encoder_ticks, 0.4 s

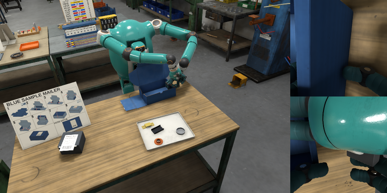R joints 91 5 -66 41 88 -74 -36, 536 148 914, 2 30 -95, 4 95 30, 28, tips 0 -22 128, 12 23 130, -12 23 130. L joints 73 54 -78 89 106 -57 -51, 467 116 842, -7 -45 -89, 1 89 -45, 12, tips 0 14 128, 12 -15 131, -12 -15 131. Torso joints 486. Base. Camera 1584 -543 1739, -75 30 -59, 41 91 -7
3086,2109,1296,2520,3047,1205,1633,28,0,-22,128,12,23,130,-12,23,130,2881,2660,1156,3059,3253,1398,1470,12,0,14,128,12,-15,131,-12,-15,131,486,0,0,2048

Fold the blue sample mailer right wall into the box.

3068,2103,1292,2511,3037,1220,1624,30,0,-25,130,12,23,130,-12,22,131,2887,2664,1160,3060,3255,1396,1470,0,0,9,126,12,-14,131,-12,-13,130,485,0,0,2048
